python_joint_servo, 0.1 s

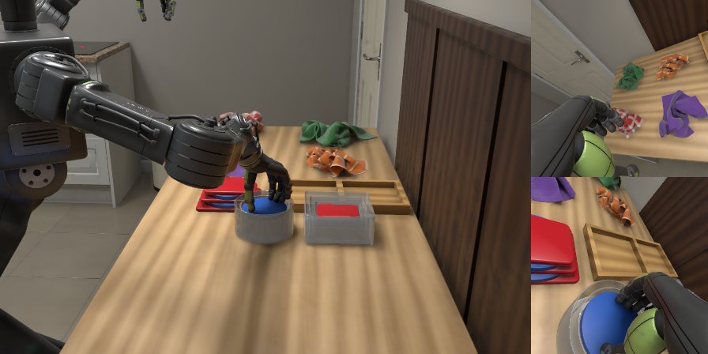R joints 69 58 -89 118 44 -52 52, 462 -175 77, 1 4 -100, 93 36 2, 57, tips 14 10 124, 21 83 125, 4 82 125, -13 84 122, -28 85 109. L joints 117 75 -69 107 91 -102 32, 395 372 446, 0 0 -100, -100 0 0, 55, tips 15 -12 124, 21 -82 126, 4 -82 125, -12 -83 122, -27 -84 109. Torso joints 430. Base. Camera -46 -1216 591, 41 83 -37, 90 -44 0
right.servo_j([1.200, 1.012, -1.545, 2.053, 0.764, -0.909, 0.913])
right.gripper.move(0.057)
right.move_thumb(0.014, 0.010, 0.124)
right.move_index(0.021, 0.083, 0.125)
right.move_middle(0.004, 0.082, 0.125)
right.move_ring(-0.013, 0.084, 0.122)
right.move_little(-0.028, 0.085, 0.109)
left.servo_j([2.049, 1.307, -1.208, 1.872, 1.590, -1.777, 0.559])
left.gripper.move(0.055)
left.move_thumb(0.015, -0.012, 0.124)
left.move_index(0.021, -0.082, 0.126)
left.move_middle(0.004, -0.082, 0.125)
left.move_ring(-0.012, -0.083, 0.122)
left.move_little(-0.027, -0.084, 0.109)
torso.move(0.430)
base.move(0.000, 0.000, 0.000)

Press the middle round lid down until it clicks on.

right.servo_j([1.196, 1.029, -1.537, 2.076, 0.759, -0.912, 0.921])
right.move_thumb(0.017, 0.013, 0.125)
right.move_middle(0.005, 0.087, 0.127)
right.move_little(-0.028, 0.086, 0.109)
left.servo_j([2.051, 1.306, -1.207, 1.869, 1.590, -1.778, 0.558])
left.move_middle(0.004, -0.081, 0.125)
left.move_little(-0.028, -0.085, 0.109)
